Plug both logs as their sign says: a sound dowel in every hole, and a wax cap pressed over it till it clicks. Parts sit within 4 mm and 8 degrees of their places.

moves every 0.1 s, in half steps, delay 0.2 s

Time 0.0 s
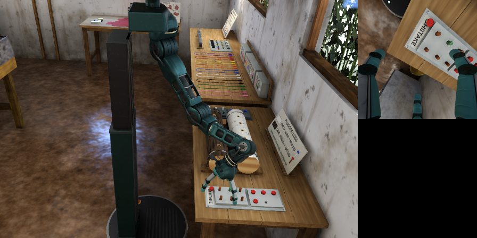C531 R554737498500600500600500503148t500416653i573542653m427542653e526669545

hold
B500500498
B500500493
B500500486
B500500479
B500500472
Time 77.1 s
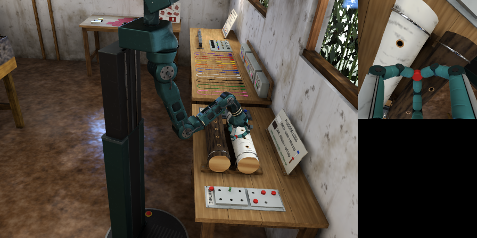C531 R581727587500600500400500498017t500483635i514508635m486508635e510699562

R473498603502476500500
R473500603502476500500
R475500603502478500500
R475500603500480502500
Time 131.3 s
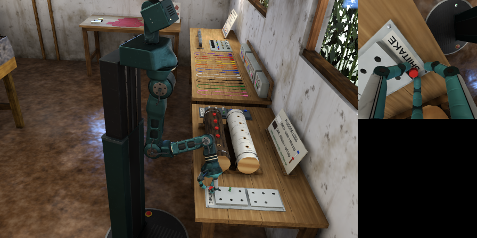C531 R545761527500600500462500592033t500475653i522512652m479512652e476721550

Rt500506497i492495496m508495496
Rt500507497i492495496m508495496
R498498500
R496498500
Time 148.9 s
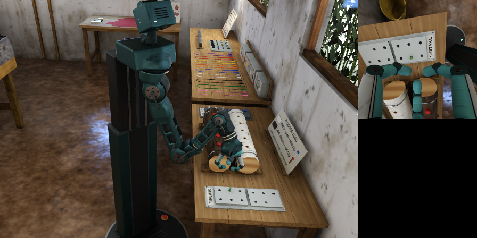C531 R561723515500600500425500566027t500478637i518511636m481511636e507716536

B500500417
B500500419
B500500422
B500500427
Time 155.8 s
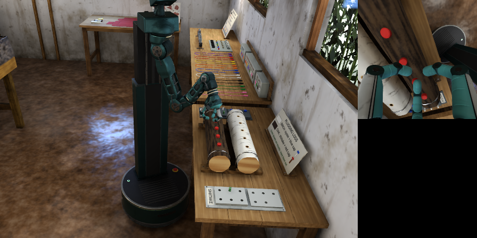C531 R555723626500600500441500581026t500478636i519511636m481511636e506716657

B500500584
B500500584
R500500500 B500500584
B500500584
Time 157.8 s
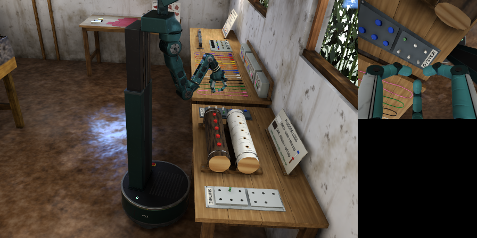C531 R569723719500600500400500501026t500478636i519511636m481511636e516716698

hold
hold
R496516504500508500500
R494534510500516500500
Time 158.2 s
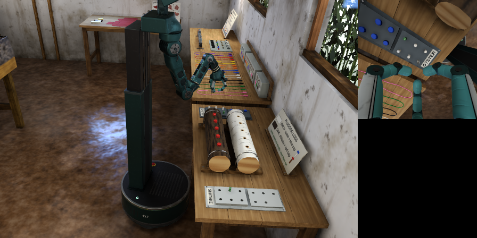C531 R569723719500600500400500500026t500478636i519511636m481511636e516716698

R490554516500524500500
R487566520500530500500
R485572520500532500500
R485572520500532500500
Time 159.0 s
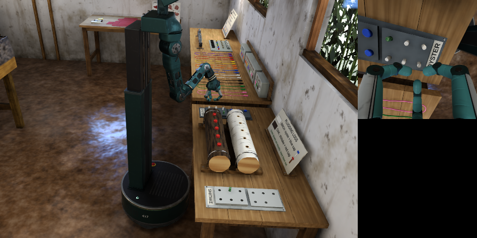C531 R565745725499600500406500535026t500478636i519511636m481511636e505720694

R496520506500508500500
hold
hold
hold
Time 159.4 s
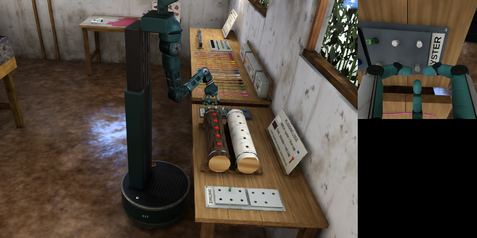C531 R563754728500600500412500547026t500478636i519511636m481511636e503720694

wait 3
R500508500
R500520502
R500528502
R500532500
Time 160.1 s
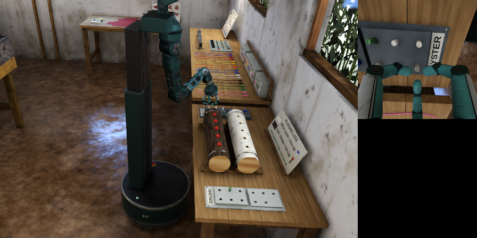C531 R563755728500600500412500547026t500478636i519511636m481511636e502720694

R500526500
R500518500
R500510500
hold
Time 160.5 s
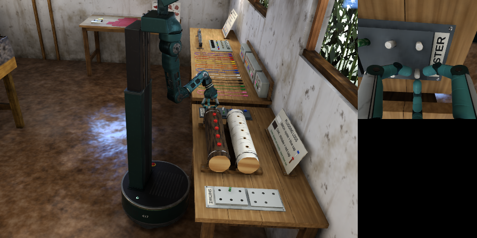C531 R563761728500600500412500547026t500478636i519511636m481511636e501721693

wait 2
Rt500505500i496498500m504498500
hold
Rt500505500i496497500m504498500
Rt500504500i496497500m504498500
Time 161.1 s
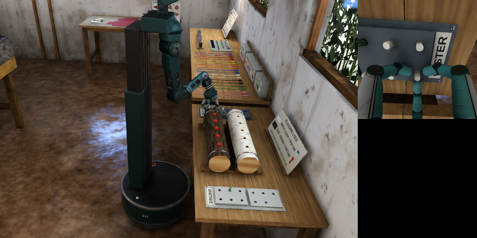C531 R563762728500600500412500547025t500480636i518510636m482510636e501721692

Rt500504500i496497500m504498500
Rt500504500i496497500m504498500
Rt500504500i496497500m504498500
Rt500499500i499500500m501500500
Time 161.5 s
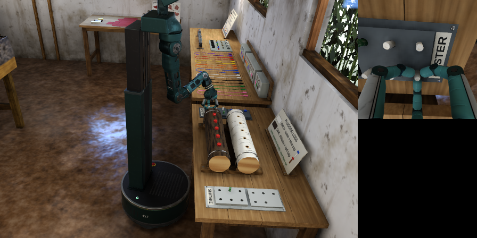C531 R563762728500600500412500547013t500486637i513507637m487508636e501721692

Rt500501498i497498497m503498497
Rt500504496i494496494m506496494
Rt500507495i492495493m508495493
Rt500506497m507496495
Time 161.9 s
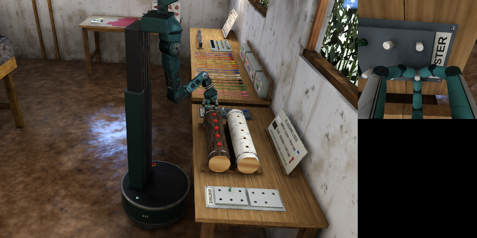C531 R563762728500600500412500547010t500487637i511506637m489507637e501721692

R500488500t500505497i493496495
R500468500500498500500
R502442498500494500500
R502416496500492502500
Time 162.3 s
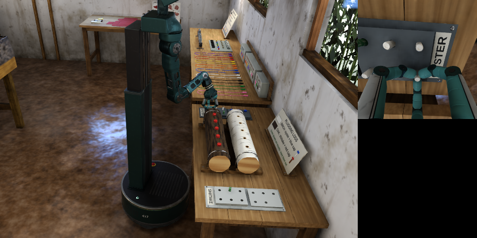C531 R563761728500600500412500547007t500488635i510506635m489506635e501721693

R508400488
R519398476
R537408463500502500500
R555424451500506500500
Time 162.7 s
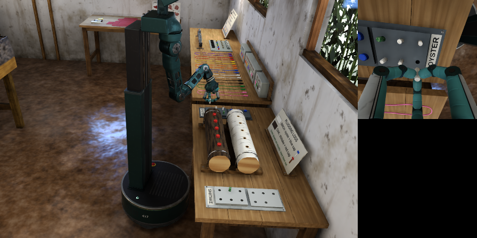C531 R564745727500600500410500543007t500488635i510506635m489506635e505719696

R566442438500510500500
R566458424498512500500
R554474409498514500500
R541484401500516500500
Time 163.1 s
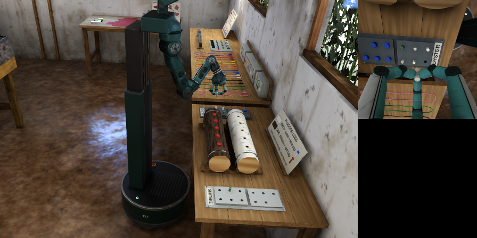C531 R575728717500600501412500547007t500488635i510506635m489506635e518715700

R529490395500516500500
R521496390498516500500
R515500390498518498500
R509500390500520498500
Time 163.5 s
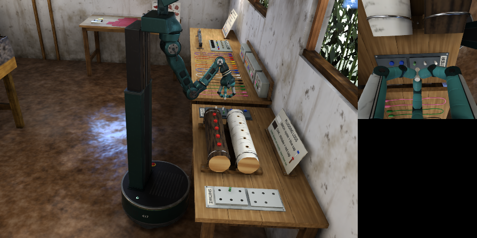C531 R584723696499600501418499557007t500488635i510506635m489506635e526713693

R501500392500520500500
R495500390498520500500
R487500390498520500500
R481498391498520500500
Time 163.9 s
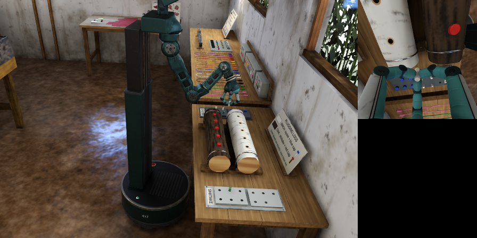C531 R587723672500600501426499568007t500488635i510506635m489506635e528713683

R481498391498522500500
R489500392498520500500
R503500392498518500500
R515500392500516500500
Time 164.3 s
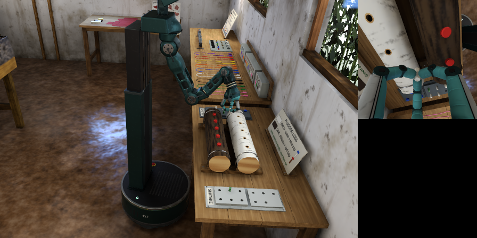C531 R584723649500600501438499578007t500488635i510506635m489506635e528713673

R521500392500516500500
R523500391498514500500
R523500393498514498500
R523498393498512498500
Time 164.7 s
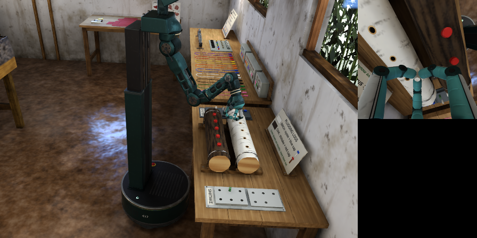C531 R586723625499600501448499585007t500488635i510506635m489506635e532708662

R523498393498512500500
R525500393498512500500
R525502395498512498500
R525502399498512498500
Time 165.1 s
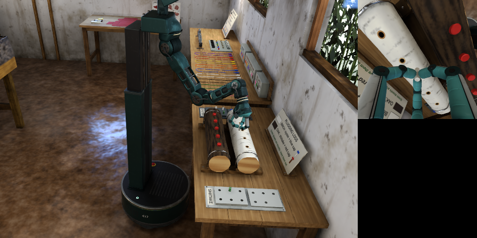C531 R591723602499600501457499590007t500488635i510506635m489506635e538699649

R520508416498508498500
R513514444498506498500
R509516470
hold
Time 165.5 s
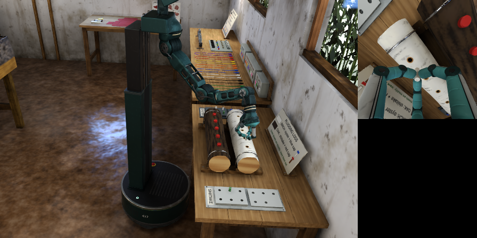C531 R596724580500600501464499593007t500488635i510506635m489506635e542687637

R502502500498500500500
hold
hold
hold
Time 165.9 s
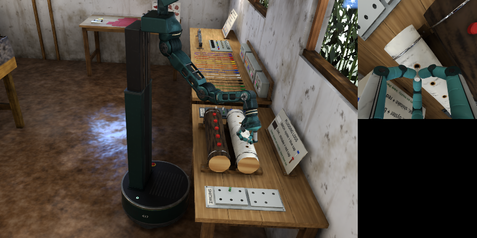C531 R597726576500600501465499594007t500488635i510506635m489506635e543684635

hold
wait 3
R502504502
R502508502
R502510502
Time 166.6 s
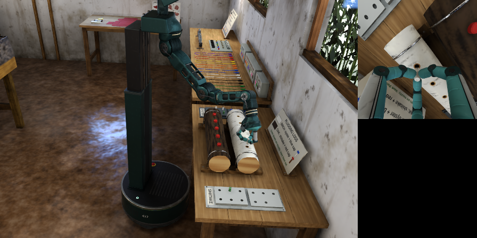C531 R597727577500600500465500594007t500488635i510506635m489506635e543685636

R502510502
R502512502
R502512502
R500512500
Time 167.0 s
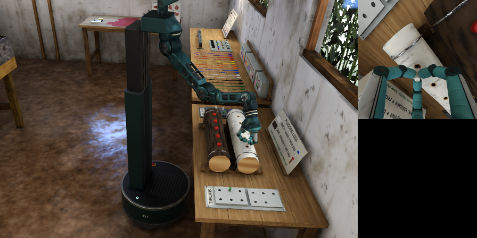C531 R598728577500600500465500594007t500488635i510506635m489506635e543685636

R500512500
R500512500
R500510500
R500512500
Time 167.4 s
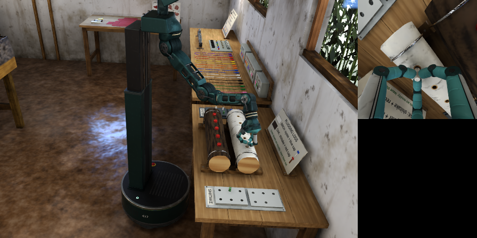C531 R598731577500600500465500594007t500488635i510506635m489506635e543686636

R500512500
R500512500
R500510500
Ri493496496m507495495
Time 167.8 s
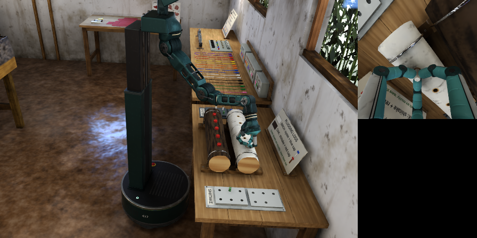C531 R598734577500600500465500594007t500488635i510506635m489506635e543686637

hold
hold
Rt500503498i496498497m504497497
Rt500501500i499500500m501499500
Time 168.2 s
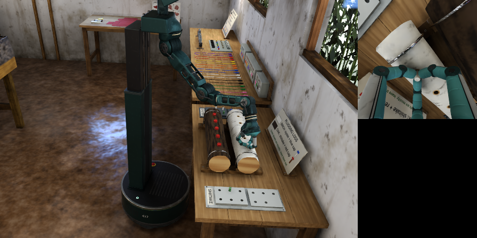C531 R598735577500600500465500594007t500488635i510506635m489506635e543686637

Rt500499500i501500500m499500500
Rt500498500i501501500m499501500
Rt500498499i502501499m498501499
Rt500497499i502501499m498501499
Rt500493500i506503500m494503500
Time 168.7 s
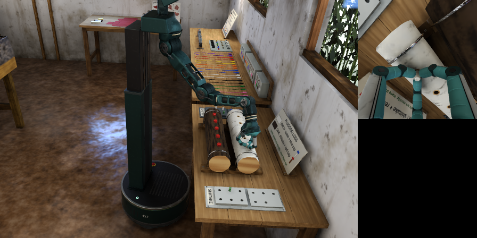C531 R598735577500600500465500594010t500487636i511507636m488507636e543686637

Rt500494501m495503501
hold
Rt500498501i502501501
R500494502
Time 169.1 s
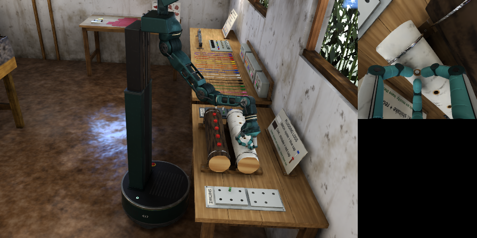C531 R598735577500600500465500594021t500481636i516509636m484510636e543686637

R500480502
R496470514500498500500
R491472538500496500500
R484482566500494500500
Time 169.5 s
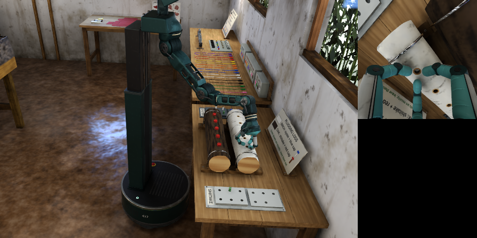C531 R598733577500600500465500594025t500479636i518510636m482510636e543686637

R480490590500490500500
R475496603500488500500
R473500607502488502500
R473500605502488502500
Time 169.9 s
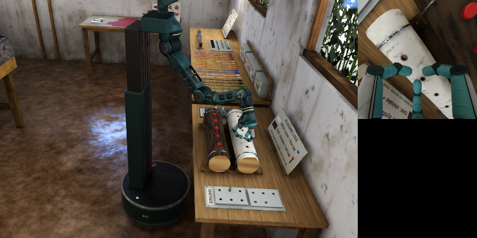C531 R595729590501600500461501592025t500479636i518510636m482510636e539695644

R475500605502486502500
R475502607502486500500
R475502607502486500500
R475500605502484502500
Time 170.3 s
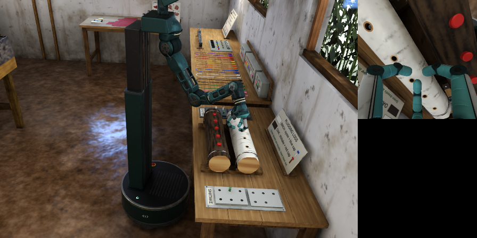C531 R589728612500600499452501588025t500479636i518510636m482510636e533706657

R475500607502482502500
R475502605500482502500
R475502605500482500500
R475500607502482500500
